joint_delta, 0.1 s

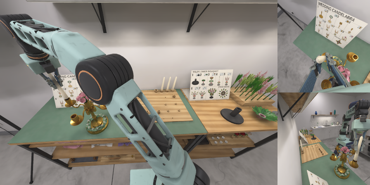R joints -50 38 10 46 -9 75 6, 440 561 387, 24 29 -93, 79 -62 2, 18. Torso joints 390. Base. Camera 4 130 677, 77 -3 -64, -4 -100 0

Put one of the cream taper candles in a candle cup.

R493523497467495524499490
